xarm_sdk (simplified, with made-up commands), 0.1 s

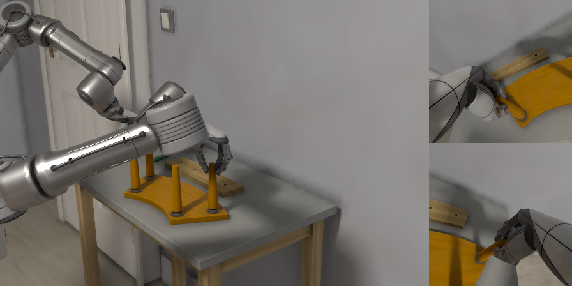R 663 -164 146, 0 1 -100, 94 -35 0, 12, tips 17 39 134, 25 67 135, 7 68 135, -11 63 132. L 563 88 146, 0 0 -100, -96 -27 0, 12, tips 16 -38 134, 25 -66 136, 6 -65 135, -11 -61 132. Base. Camera -197 -1369 745, 55 76 -34, 81 -59 -2
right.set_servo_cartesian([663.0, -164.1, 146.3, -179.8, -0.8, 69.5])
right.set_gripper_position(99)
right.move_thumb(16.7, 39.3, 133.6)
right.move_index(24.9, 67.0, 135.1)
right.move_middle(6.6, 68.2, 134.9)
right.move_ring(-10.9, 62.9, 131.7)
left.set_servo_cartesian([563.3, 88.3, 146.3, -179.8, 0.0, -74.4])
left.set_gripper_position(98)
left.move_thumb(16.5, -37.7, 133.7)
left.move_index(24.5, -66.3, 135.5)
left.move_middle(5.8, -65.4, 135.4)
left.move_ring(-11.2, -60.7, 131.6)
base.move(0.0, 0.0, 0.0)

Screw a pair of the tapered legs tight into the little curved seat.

right.set_servo_cartesian([665.2, -162.5, 146.3, -179.7, 0.2, 42.1])
right.set_gripper_position(0)
right.move_thumb(17.8, 57.3, 126.9)
right.move_index(23.3, 56.3, 131.7)
right.move_middle(6.5, 62.3, 132.8)
right.move_ring(-10.9, 62.8, 131.7)
left.set_servo_cartesian([563.6, 90.4, 146.4, -179.9, 0.1, -101.7])
left.set_gripper_position(0)
left.move_thumb(17.3, -56.0, 126.9)
left.move_index(23.3, -54.5, 131.4)
left.move_middle(5.8, -59.0, 132.5)
base.move(-0.1, 0.0, 0.0)
